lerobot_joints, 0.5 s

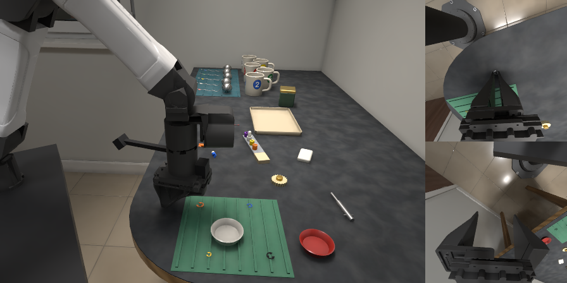R joints -23 6 99 76 89 -24, 288 -415 171, -1 2 -100, -1 100 3, 75. L joints 31 28 109 43 90 -14, 334 146 12, 1 -1 -100, 71 70 0, 8. Camera 182 -294 403, 46 75 -48, 86 -51 2
{"right_j1.pos": -23.3, "right_j2.pos": 6.1, "right_j3.pos": 99.5, "right_j4.pos": 75.6, "right_j5.pos": 88.9, "right_j6.pos": -24.0, "right_grip.pos": 100, "left_j1.pos": 31.3, "left_j2.pos": 27.8, "left_j3.pos": 108.7, "left_j4.pos": 43.0, "left_j5.pos": 89.9, "left_j6.pos": -14.1, "left_grip.pos": 11}

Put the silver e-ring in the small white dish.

{"right_j1.pos": -23.3, "right_j2.pos": 6.1, "right_j3.pos": 99.5, "right_j4.pos": 75.6, "right_j5.pos": 88.9, "right_j6.pos": -24.0, "right_grip.pos": 100, "left_j1.pos": 31.4, "left_j2.pos": 27.2, "left_j3.pos": 109.0, "left_j4.pos": 43.4, "left_j5.pos": 90.1, "left_j6.pos": -14.7, "left_grip.pos": 23}
